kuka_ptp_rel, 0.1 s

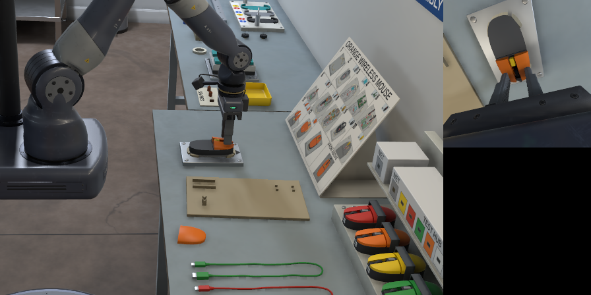R joints -17 43 93 0 44 -163, 481 125 858, 0 0 -100, 0 100 0, 30. Torso joints 503. Base. Camera 176 -1511 1697, 16 87 -46, 99 -14 8

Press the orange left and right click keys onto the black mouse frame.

PTP_REL {A1 0.16, A2 -0.09, A3 0.08, A4 0.56, A5 -0.09, A6 -0.90}
